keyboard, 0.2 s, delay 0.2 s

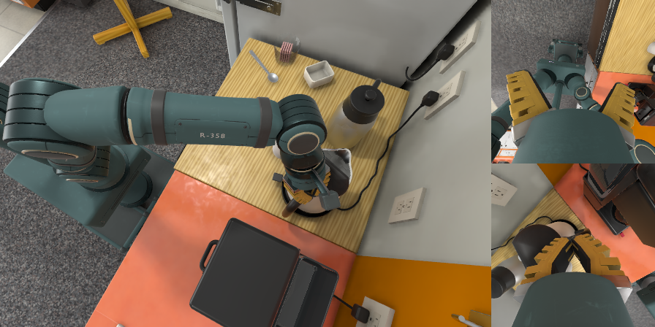R 104 517 109, 23 93 -30, -85 4 -53, 0. L -407 310 571, 0 100 0, 88 0 -48, 87. Camera 814, -5 95 31, 100 5 0

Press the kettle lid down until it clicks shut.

R> d18 f3 w16
